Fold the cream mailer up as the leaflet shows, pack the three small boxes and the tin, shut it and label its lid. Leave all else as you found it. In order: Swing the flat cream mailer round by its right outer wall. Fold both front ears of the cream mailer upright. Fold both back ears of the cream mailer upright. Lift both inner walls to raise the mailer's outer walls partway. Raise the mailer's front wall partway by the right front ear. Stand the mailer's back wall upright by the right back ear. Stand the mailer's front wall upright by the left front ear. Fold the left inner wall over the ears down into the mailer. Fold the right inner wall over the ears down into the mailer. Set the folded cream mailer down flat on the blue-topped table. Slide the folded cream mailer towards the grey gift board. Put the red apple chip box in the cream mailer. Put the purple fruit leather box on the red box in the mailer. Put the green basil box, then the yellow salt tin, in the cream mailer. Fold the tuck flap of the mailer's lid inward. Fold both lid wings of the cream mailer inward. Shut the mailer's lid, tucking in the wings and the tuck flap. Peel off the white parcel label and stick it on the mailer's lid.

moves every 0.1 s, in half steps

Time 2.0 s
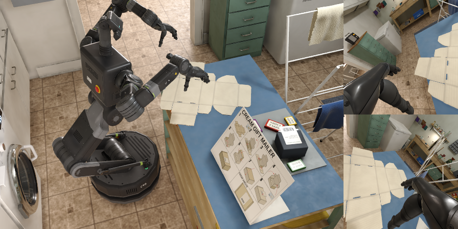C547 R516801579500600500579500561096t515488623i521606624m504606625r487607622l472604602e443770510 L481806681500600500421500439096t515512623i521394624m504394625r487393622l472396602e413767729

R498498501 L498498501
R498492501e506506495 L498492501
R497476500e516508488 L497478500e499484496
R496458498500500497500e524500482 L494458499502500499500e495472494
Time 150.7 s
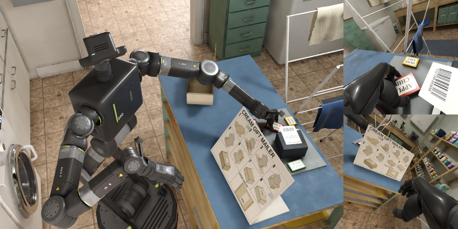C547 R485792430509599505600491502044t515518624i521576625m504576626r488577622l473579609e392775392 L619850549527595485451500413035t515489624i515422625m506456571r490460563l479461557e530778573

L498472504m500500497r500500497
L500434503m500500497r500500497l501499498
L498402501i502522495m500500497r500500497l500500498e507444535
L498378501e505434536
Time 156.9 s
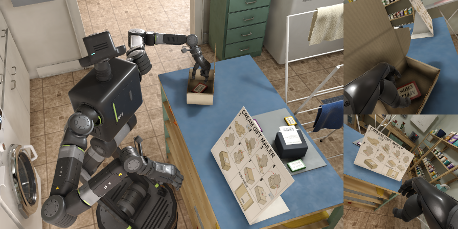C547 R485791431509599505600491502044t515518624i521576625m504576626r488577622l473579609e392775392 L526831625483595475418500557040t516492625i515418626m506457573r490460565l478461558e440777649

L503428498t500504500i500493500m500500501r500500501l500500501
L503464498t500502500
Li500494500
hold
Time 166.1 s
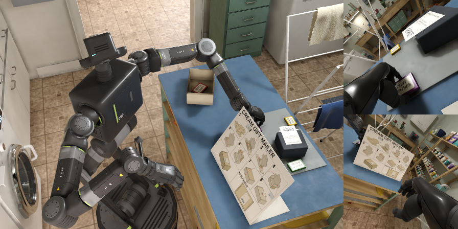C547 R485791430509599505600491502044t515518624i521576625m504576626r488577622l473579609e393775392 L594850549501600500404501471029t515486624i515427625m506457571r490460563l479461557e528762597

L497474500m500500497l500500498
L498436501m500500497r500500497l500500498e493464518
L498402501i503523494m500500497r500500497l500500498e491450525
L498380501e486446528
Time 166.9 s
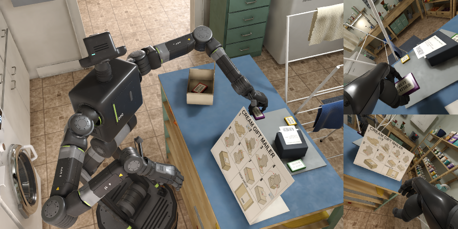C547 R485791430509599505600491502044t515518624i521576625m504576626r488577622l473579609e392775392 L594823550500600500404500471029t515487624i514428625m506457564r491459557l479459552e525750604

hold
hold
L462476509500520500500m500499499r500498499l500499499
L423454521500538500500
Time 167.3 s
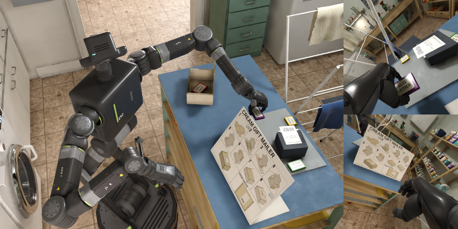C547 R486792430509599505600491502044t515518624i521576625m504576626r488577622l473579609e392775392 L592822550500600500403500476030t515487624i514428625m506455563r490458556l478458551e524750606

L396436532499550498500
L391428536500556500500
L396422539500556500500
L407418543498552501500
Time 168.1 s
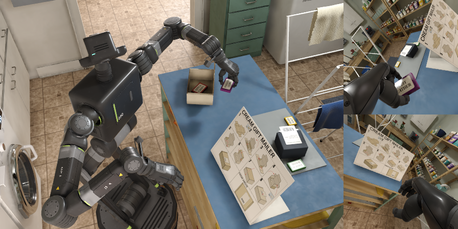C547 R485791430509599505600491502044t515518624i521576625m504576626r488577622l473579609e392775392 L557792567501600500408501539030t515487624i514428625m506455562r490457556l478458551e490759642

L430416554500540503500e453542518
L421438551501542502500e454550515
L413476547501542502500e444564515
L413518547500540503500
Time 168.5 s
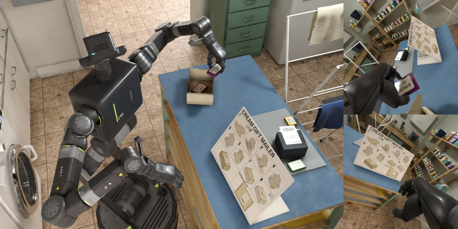C547 R485791431509599505600491502044t515518624i521576625m504576626r488577622l473579609e393775392 L540777580501600500424501565030t515487624i514428625m506455562r490457556l478458551e479770646

L422556553500536503500
L435580560501532502500e403578499
L451592571501526502500e400574491
L467590578498522501500e408562485
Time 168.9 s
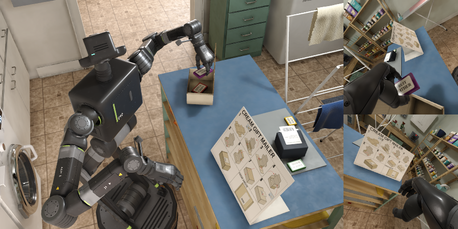C547 R485791431509599505600491502044t515518624i521576625m504576626r488577622l473579609e393775392 L528789590501600500439500579030t515487624i514428625m506455562r490457556l478458551e460786646

L478590590500520503500e421548483
L489588594501518502500e441536482
L499588594503516500500e459524486
L507590591502514499500e475516491
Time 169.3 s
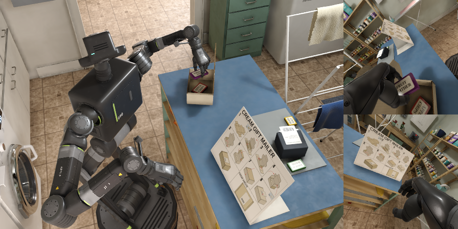C547 R485791431509599505600491502044t515518624i521576625m504576626r488577622l473579609e392775392 L524810611500600499451501587030t515487624i514428625m506455562r490457556l478458551e446794643

L509596574502512499500e485516491
L507604555501510502500e490518490
L506610531
L504610512502502499500e486506495
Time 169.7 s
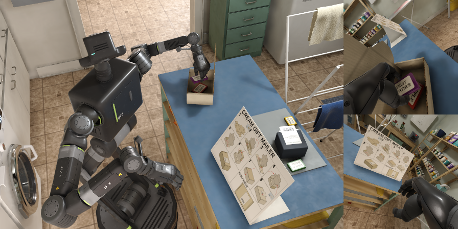C547 R485791431509599505600491502044t515518624i521576625m504576626r488577622l473579609e392775392 L525832624499600499458500591030t515487624i514428625m506455562r490457556l478458551e444797641

L501592502e490502497
L500568500t501483498i503518496e494496502
L502536499t500494499i501506499e497494502
L502512496t500501500i500499500
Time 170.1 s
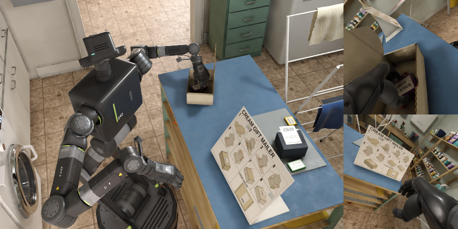C547 R485791431509599505600491502044t515518624i521576625m504576626r488577622l473579609e393775392 L525847625500600500458500591031t515487625i515428625m506455562r490457556l478458551e443797641

Lt500501500
Lt500501500i499497500
L502500499t500501500i500496500
Lt500504500i500491500m500501502r500501501l500501501
Lt500507500i500485500m500501506r500501502l501502504
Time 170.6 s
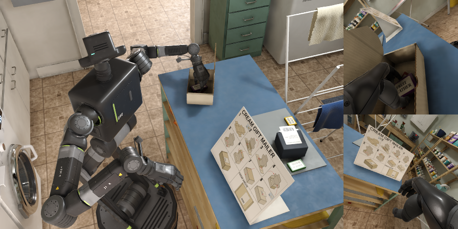C547 R485791431509599505600491502044t515518624i521576625m504576626r488577622l473579609e393775392 L525847624501600500458501591036t515491624i515425625m506455563r490457556l478458551e442797641

Lt500504500i501484500m500500507r500502506l500501503
Lt500501500i501486500m500500506r500501504l501502505
L503492498t500496500i501498500m500500506r500503504l500500503
L502456496i500504500m500501505r500502503l500500503
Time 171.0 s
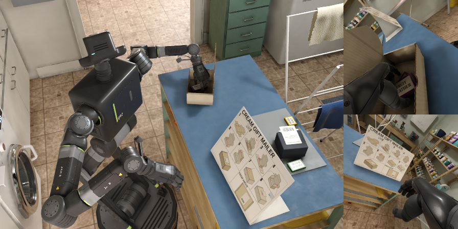C547 R485791431509599505600491502044t515518624i521576625m504576626r488577622l473579609e393775392 L525847624500600500458500591047t515494624i515409625m506456571r490459561l478460556e442797641

L499416496r500501503l500500502
L497388490r500500502e501472514
L496384478500498500500r500500502e501476512
L490390457498496501500i500501500r500499502l500500501e499482508
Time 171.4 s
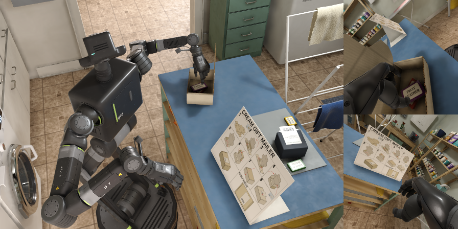C547 R485791431509599505600491502044t515518624i521576625m504576626r488577622l473579609e392775392 L525828623501600500457501590041t515492624i515414625m506457574r490461564l478460558e442792644

L486398435498496501500e500484507
L487408417497496500500e508486507
L492412405497496500500l501501501e520484510
L507420401e545478513
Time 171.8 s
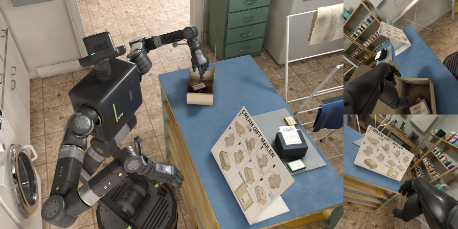C547 R485791431509599505600491502044t515518624i521576625m504576626r488577622l473579609e393775392 L522810610501600499455502589041t515492624i515415625m506457574r490460566l478460559e444788646

L524426401497500500500e569470515
L544438400497502500500e588460516
L559452399494502499500e599450510
L568466398e605442502
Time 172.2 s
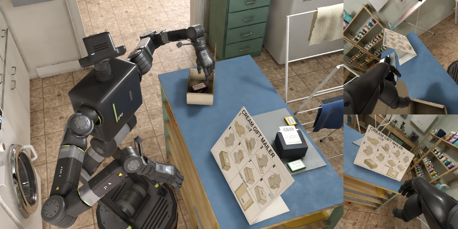C547 R485791431509599505600491502044t515518624i521576625m504576626r488577622l473579609e393775392 L529795587502600497455503589041t515492624i515415625m506457574r490460566l479461560e461780648

L569478396e605434495
L560494394496500498500e593436487
L549506389494498499500e589440477
L538508385494496499500
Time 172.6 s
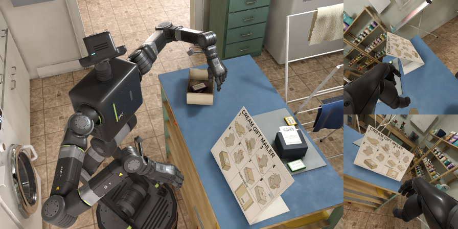C547 R485791431509599505600491502044t515518624i521576625m504576626r488577622l473579609e392775392 L540793568501600495455505589041t515492624i515415625m506457574r490460566l479461560e482766645

L530508381494494499500
L523494376496492498500
L518486375496492498500
L509488374494492499500
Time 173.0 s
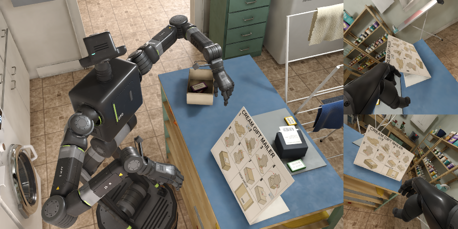C547 R485791431509599505600491502044t515518624i521576625m504576626r488577622l473579609e393775392 L545793543501600493452507587041t515492624i515415625m506457574r490460566l479461560e501752635

L498494376494492499500
L487504389496494501500e566450422
L481512406497496500500e552460430
L486510445
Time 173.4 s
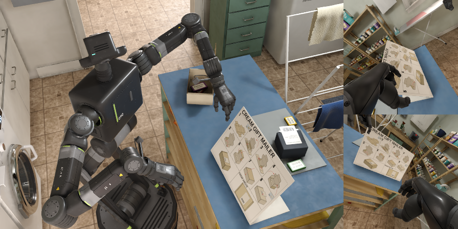C547 R485791430509599505600491502044t515518624i521576625m504576626r488577622l473579609e393775392 L544793516501600490448509585041t515492624i515415625m506457574r490460566l479461560e515741618

L493504480
L500498500497498500500
L501498504
hold
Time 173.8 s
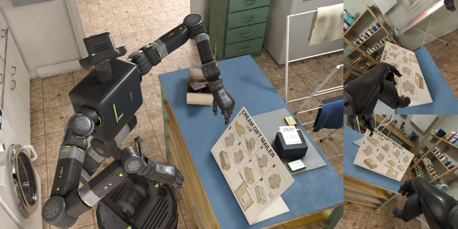C547 R485791430509599505600491502044t515518624i521576625m504576626r488577622l473579609e393775392 L543794513501599489447510584041t515492624i515415625m506457574r490460566l479461560e516740616

B502499496
B506496484
B512491468
B518487452
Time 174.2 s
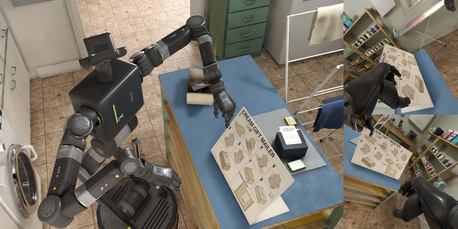C547 R482791426510599504600491498044t515518624i521576625m504576626r488577622l473579609e388775391 L543794506501599489451510586041t515492624i515415625m506457574r490460566l479461560e522741609

B523484441
B525482433
B525481431
B524482435
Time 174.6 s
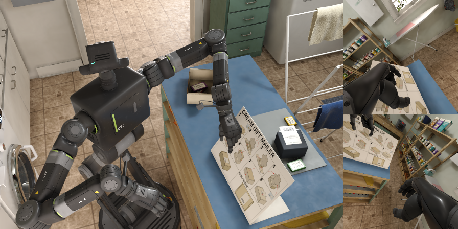C547 R468792403510599503597491479044t515518624i521576625m504576626r488577622l473579609e369775388 L544794471498599489468510594041t515492624i515415625m506457574r490460566l479461560e541741578

B522484442
B517487454
B511492470
B504497488
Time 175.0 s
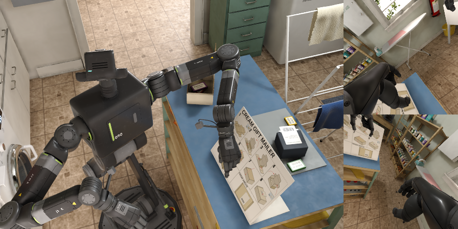C547 R454792389511599502593491466044t515518624i521576625m504576626r488577622l473579609e354775388 L539794445497599490481509598041t515492624i515415625m506457574r490460566l479461560e552741552

hold
hold
hold
hold
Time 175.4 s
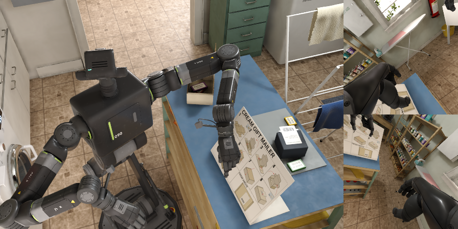C547 R454791391510599501593491465044t515518624i521576625m504576626r488577622l473579609e354775388 L539794447497599489482510598041t515492624i515415625m506457574r490460566l479461560e552741552

hold
hold
L498498501
hold
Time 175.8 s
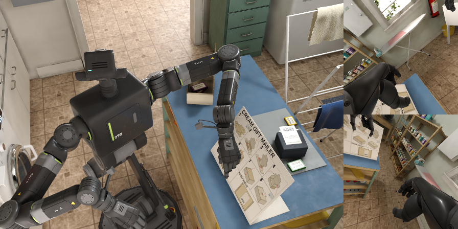C547 R454792390510599501593491465044t515518624i521576625m504576626r488577622l473579609e354775388 L539794446497599490482510598041t515492624i515415625m506457574r490460566l479461560e552741551

hold
hold
L526486530500484500500
L555470561503470500500
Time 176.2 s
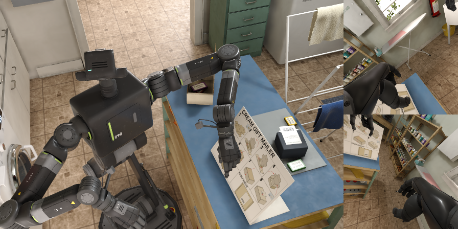C547 R454792390510599501593491465044t515518624i521576625m504576626r488577622l473579609e354775388 L541793448498599490478510597041t515492624i515415625m506457574r490460566l479461560e551741554

L572456584503460500500
L577450590503456500500
L579446590503456500500
L580442587503456500500
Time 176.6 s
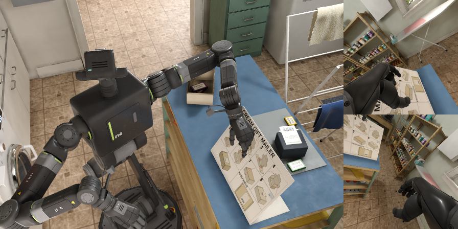C547 R454791390510599501593491465044t515518624i521576625m504576626r488577622l473579609e354775388 L557784465500600490450508586041t515492624i515415625m506457574r490460566l479461560e546747569

L577446584503456500500
L580454587503456500500
L582474591506456501500
L583492592506456501500
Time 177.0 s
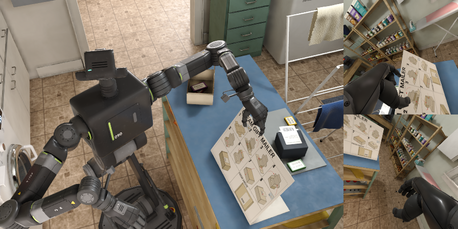C547 R454791390510599501593491465044t515518624i521576625m504576626r488577622l473579609e354775388 L571775481502600492429507570041t515492624i515415625m506457574r490460566l479461560e542752578

L583508592504458502500
L586516595503458500500
L585522594503458500500
L586524595503458500500
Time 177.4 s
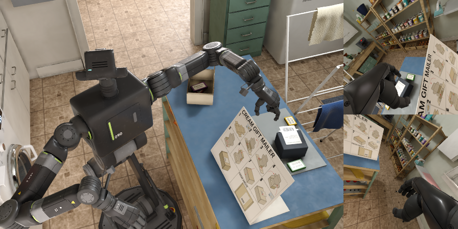C547 R454791390510599501593491465044t515518624i521576625m504576626r488577622l473579609e354775388 L591778502502600494410504542041t515492624i515415625m506457574r490460566l479461560e538758583

Re500498500 L585524591503462500500e490520510
L585528591504464502500e493518508
L580538585503466500500
L575554584503468500500
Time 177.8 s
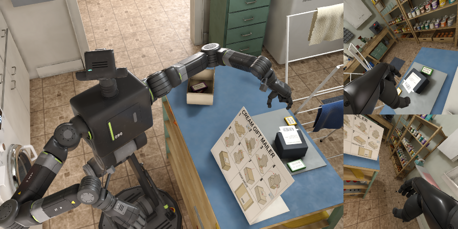C547 R454791390510599501593491465044t515518624i521576625m504576626r488577622l473579609e354775388 L609785521502600497402502517041t515492624i515415625m506457574r490460566l479461560e536761585

L570566578503472500500
L567576574503474500500
L566582570503476500500
L566584570503476500500
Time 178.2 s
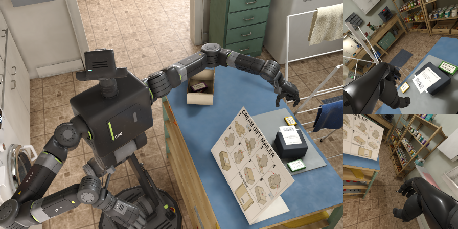C547 R454791390510599501593491465044t515518624i521576625m504576626r488577622l473579609e354775388 L623800537501600498400501499041t515492624i515415625m506457574r490460566l479461560e536762586

L568584572502476499500
L565580568502478499500
L560582565502480499500
L553586555502482499500
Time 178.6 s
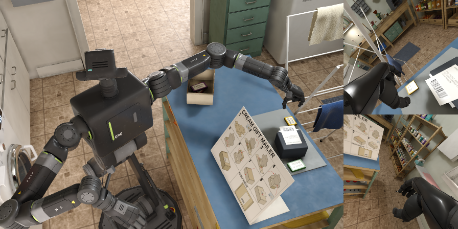C547 R454791390510599501593491465044t515518624i521576625m504576626r488577622l473579609e354775388 L637818552500600499401500483041t515492624i515415625m506457574r490460566l479461560e541758580

L538586539502488499500
Re500498500 L524576522502492499500e527512454
L510546507
L501520502
